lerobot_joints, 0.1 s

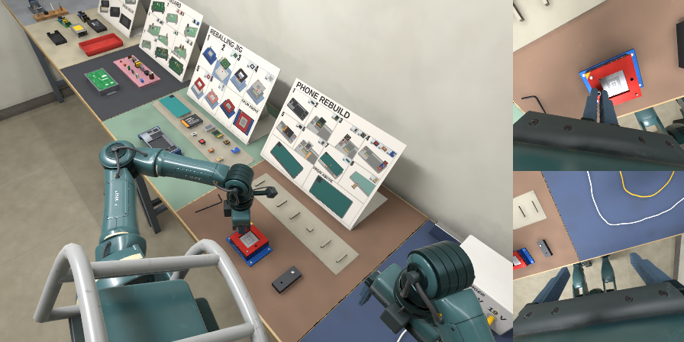R joints 114 34 -74 97 -64 115 -108, 393 -139 272, 0 0 -100, 0 -100 0, 110. L joints 111 71 -108 121 -83 88 -163, 376 300 53, 1 0 -100, -54 -84 0, 6. Torso joints 255. Base. Camera 74 -171 890, 41 55 -73, 81 -59 1
{"right_j1.pos": 114.2, "right_j2.pos": 34.2, "right_j3.pos": -74.1, "right_j4.pos": 97.1, "right_j5.pos": -64.1, "right_j6.pos": 115.2, "right_j7.pos": -108.3, "right_grip.pos": 100, "left_j1.pos": 111.4, "left_j2.pos": 70.7, "left_j3.pos": -108.0, "left_j4.pos": 121.3, "left_j5.pos": -83.2, "left_j6.pos": 88.0, "left_j7.pos": -163.5, "left_grip.pos": 6, "t1.pos": 254.7, "forward.pos": 0.0, "left.pos": 0.0, "turn_left.pos": 0.0}

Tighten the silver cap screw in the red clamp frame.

{"right_j1.pos": 114.2, "right_j2.pos": 34.2, "right_j3.pos": -74.1, "right_j4.pos": 97.1, "right_j5.pos": -64.1, "right_j6.pos": 115.2, "right_j7.pos": -108.3, "right_grip.pos": 100, "left_j1.pos": 111.4, "left_j2.pos": 70.9, "left_j3.pos": -108.0, "left_j4.pos": 121.4, "left_j5.pos": -83.3, "left_j6.pos": 87.9, "left_j7.pos": -163.4, "left_grip.pos": 0, "t1.pos": 254.7, "forward.pos": -0.1, "left.pos": 0.0, "turn_left.pos": 0.0}
